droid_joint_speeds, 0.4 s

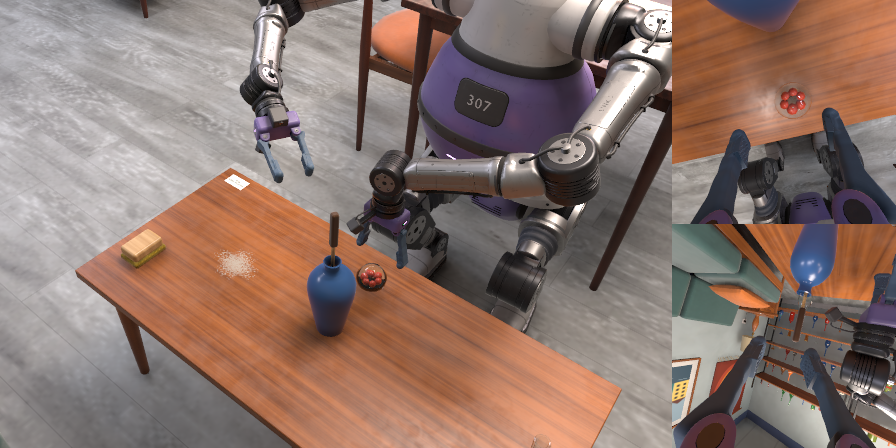R joints 49 60 -63 102 -58 26 -58, 554 -187 325, 47 81 -35, -87 50 0, 45. L joints 72 3 -105 76 -105 71 -102, 447 -32 124, 1 0 -100, 0 -100 0, 90. Torso joints 29. Camera 1260 447 1080, -58 -43 -69, -62 79 3

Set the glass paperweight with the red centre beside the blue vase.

[0.00, 0.00, 0.00, 0.00, 0.00, 0.00, -0.01, 0.55, 0.22, 0.44, 0.06, 0.59, 0.07, 0.13, 0.09, 0.10, 0.000]
